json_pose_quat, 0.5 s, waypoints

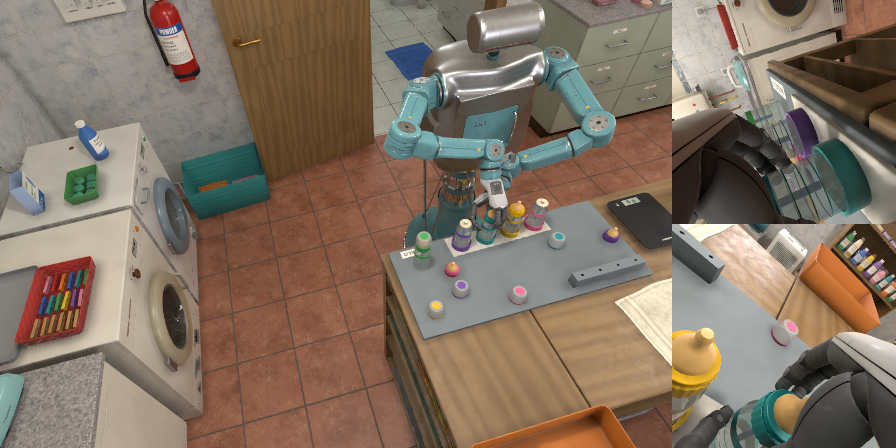R 465 -141 989, -1 -1 -100, 99 -14 -1, 55, tips 15 12 124, 21 82 126, 4 82 125. L 460 -145 934, 87 -15 -47, 18 98 0, 45, tips 14 -16 124, 21 -76 125, 4 -76 126. Base. Camera 1231 -758 2063, -64 9 -76, 24 97 -9
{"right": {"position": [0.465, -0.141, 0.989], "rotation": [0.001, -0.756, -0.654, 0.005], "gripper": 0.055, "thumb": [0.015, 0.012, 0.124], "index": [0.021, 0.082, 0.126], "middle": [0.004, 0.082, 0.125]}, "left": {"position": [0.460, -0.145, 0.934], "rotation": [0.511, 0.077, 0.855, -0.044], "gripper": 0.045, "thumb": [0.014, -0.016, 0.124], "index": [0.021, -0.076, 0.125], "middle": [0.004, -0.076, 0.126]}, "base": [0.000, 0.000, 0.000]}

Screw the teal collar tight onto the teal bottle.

{"right": {"position": [0.463, -0.142, 0.988], "rotation": [0.002, -0.383, -0.924, 0.007], "gripper": 0.056, "thumb": [0.015, 0.011, 0.124]}, "left": {"gripper": 0.030, "thumb": [0.016, -0.038, 0.120], "index": [0.020, -0.062, 0.122], "middle": [0.004, -0.069, 0.124]}}
